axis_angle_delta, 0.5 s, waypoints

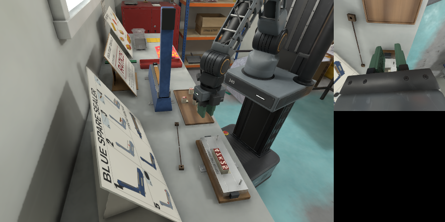R 501 111 93, 1 1 -100, -99 16 -1, 25. Base. Camera 924 498 511, -43 -67 -61, -85 52 3

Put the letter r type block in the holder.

position: -7.4 -15.1 -1.1; rotation: -0.04 0.01 1.00 17.3
base: 0.0 0.0 0.0
